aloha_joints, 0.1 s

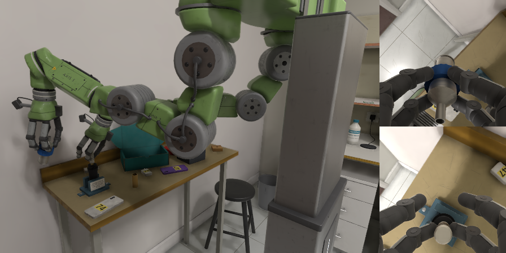R joints -40 32 46 21 19 -82 123, 620 235 146, 42 26 -87, 52 -85 -1, 35, tips 18 -26 146, 18 25 147, -18 14 143, -18 -13 143. L joints 21 11 87 17 50 -135 162, 570 386 237, 14 5 -99, 68 -73 5, 14, tips 21 12 144, 18 -18 146, -18 -18 146, -18 17 146. Torso joints 734. Base. Camera -245 622 492, 64 -73 -25, -75 -66 2
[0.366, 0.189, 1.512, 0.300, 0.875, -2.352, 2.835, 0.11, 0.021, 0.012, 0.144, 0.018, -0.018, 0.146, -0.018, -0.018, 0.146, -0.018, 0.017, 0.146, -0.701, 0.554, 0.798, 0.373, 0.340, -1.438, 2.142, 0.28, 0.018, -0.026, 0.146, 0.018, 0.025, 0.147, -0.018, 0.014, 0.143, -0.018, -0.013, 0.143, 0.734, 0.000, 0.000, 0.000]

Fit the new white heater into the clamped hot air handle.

[0.366, 0.193, 1.510, 0.298, 0.875, -2.353, 2.836, 0.00, 0.018, -0.016, 0.126, 0.018, 0.028, 0.114, -0.018, 0.026, 0.115, -0.018, -0.027, 0.116, -0.700, 0.553, 0.788, 0.371, 0.336, -1.429, 2.138, 0.28, 0.018, -0.026, 0.146, 0.018, 0.025, 0.147, -0.018, -0.003, 0.135, -0.018, 0.004, 0.135, 0.733, 0.000, 0.000, 0.000]
